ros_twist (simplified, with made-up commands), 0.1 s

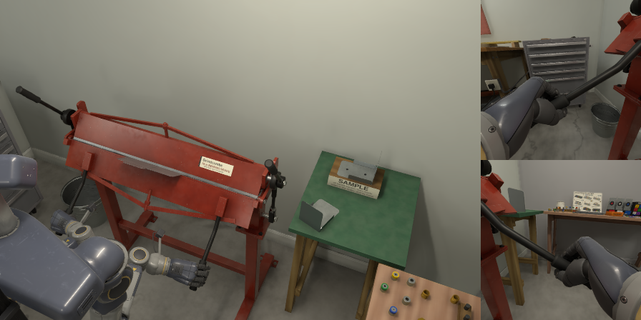R 398 -299 649, 56 -44 -70, -18 -89 41, 0, tips 14 37 123, 21 51 126, 5 45 122, -11 47 120, -28 60 109. L 393 300 648, 55 44 -71, 20 -89 -41, 0, tips 15 -40 123, 22 -52 125, 5 -45 122, -12 -46 119, -27 -64 109. Base. Camera -283 -731 1945, 66 29 -69, 41 -91 0

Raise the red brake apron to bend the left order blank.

right_twist: {linear: {x: -0.072, y: -0.011, z: 0.141}, angular: {x: -0.41, y: 0.33, z: -0.01}}
right_gripper: {position: 0.000}
right_thumb: {thumb_x: 0.000, thumb_y: 0.000, thumb_z: 0.000}
right_index: {index_x: 0.000, index_y: 0.000, index_z: 0.000}
right_middle: {middle_x: 0.000, middle_y: 0.000, middle_z: 0.000}
right_ring: {ring_x: 0.000, ring_y: 0.000, ring_z: 0.000}
right_little: {little_x: 0.000, little_y: 0.000, little_z: 0.000}
left_twist: {linear: {x: -0.084, y: 0.001, z: 0.184}, angular: {x: 0.46, y: 0.34, z: 0.03}}
left_gripper: {position: 0.000}
left_thumb: {thumb_x: 0.000, thumb_y: 0.000, thumb_z: 0.000}
left_index: {index_x: 0.000, index_y: 0.000, index_z: 0.000}
left_middle: {middle_x: 0.000, middle_y: 0.000, middle_z: 0.000}
left_ring: {ring_x: 0.000, ring_y: 0.000, ring_z: 0.000}
left_little: {little_x: 0.000, little_y: 0.000, little_z: 0.000}
cmd_vel: {linear: {x: 0.000, y: 0.000}, angular: {z: 0.00}}
